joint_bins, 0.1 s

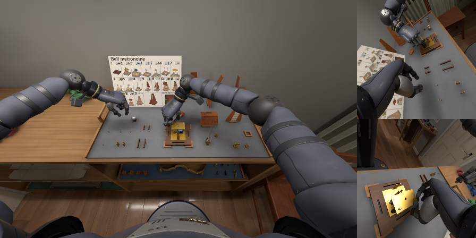R joints 77 11 -88 61 116 -78 -84, 524 31 900, 0 0 -100, -62 78 0, 3, tips 18 33 106, 19 59 106, 6 43 70, -10 40 62, -21 39 56. L joints 73 62 -75 91 111 -66 -52, 533 272 966, 0 0 -100, -26 96 0, 7, tips 15 -31 124, 15 -63 125, 6 -44 74, -10 -40 66, -21 -39 60. Torso joints 704. Base. Head 0 50. Camera 128 0 1411, 64 0 -77, 0 -100 0

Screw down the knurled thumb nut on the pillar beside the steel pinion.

129 141 124 151 113 156 174 0 128 128 128 128 128 128 128 128 127 128 128 127 128 129 127 128 128 128 128 128 128 128 18 128 128 128 128 128 128 128 128 128 128 128 128 128 128 128 128 128 128 128 128 128
